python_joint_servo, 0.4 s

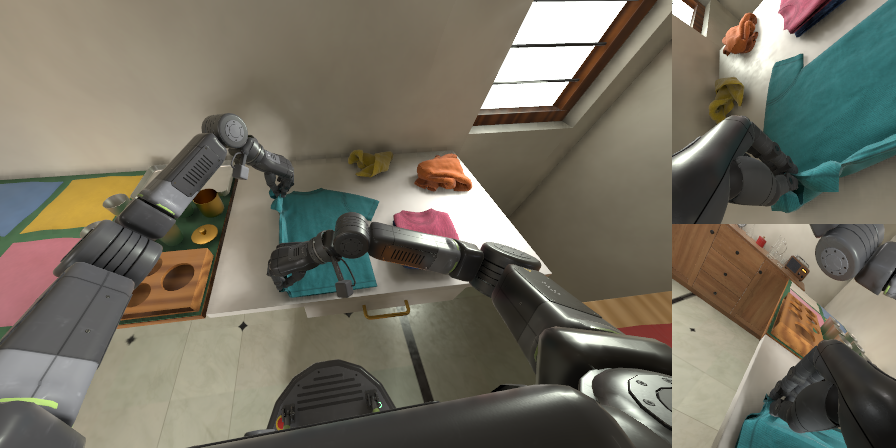R joints 51 29 -70 113 71 -47 -18, 337 82 874, 1 32 -95, 3 95 32, 0, tips 15 38 125, 22 50 126, 3 46 124, -13 47 122, -27 49 109. L joints 71 18 -54 63 76 -79 -48, 600 78 928, 10 13 -99, -17 98 11, 0, tips 15 -40 125, 22 -51 126, 6 -50 125, -12 -47 122, -27 -49 109. Torso joints 292. Base. Head -8 48. Camera 91 -11 1377, 63 -9 -77, -14 -99 1
right.servo_j([0.897, 0.503, -1.227, 1.972, 1.247, -0.816, -0.316])
right.gripper.move(0.000)
right.move_thumb(0.015, 0.038, 0.125)
right.move_index(0.022, 0.050, 0.126)
right.move_middle(0.003, 0.046, 0.124)
right.move_ring(-0.013, 0.047, 0.122)
right.move_little(-0.027, 0.049, 0.109)
left.servo_j([1.242, 0.318, -0.940, 1.103, 1.321, -1.371, -0.841])
left.gripper.move(0.000)
left.move_thumb(0.015, -0.040, 0.125)
left.move_index(0.022, -0.051, 0.126)
left.move_middle(0.006, -0.050, 0.125)
left.move_ring(-0.012, -0.047, 0.122)
left.move_little(-0.027, -0.049, 0.109)
torso.move(0.292)
base.move(0.000, 0.000, 0.000)
head.move(-0.140, 0.837)

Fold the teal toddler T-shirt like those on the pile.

right.servo_j([0.817, 0.584, -1.192, 1.977, 1.385, -0.688, -0.512])
right.move_thumb(0.021, 0.084, 0.097)
right.move_index(0.018, 0.023, 0.111)
right.move_middle(0.006, 0.036, 0.118)
right.move_ring(-0.012, 0.048, 0.122)
right.move_little(-0.028, 0.049, 0.109)
left.servo_j([1.259, 0.224, -0.994, 1.061, 1.261, -1.356, -0.868])
left.move_thumb(0.022, -0.085, 0.098)
left.move_index(0.018, -0.024, 0.112)
left.move_middle(0.005, -0.038, 0.119)
left.move_ring(-0.012, -0.048, 0.122)
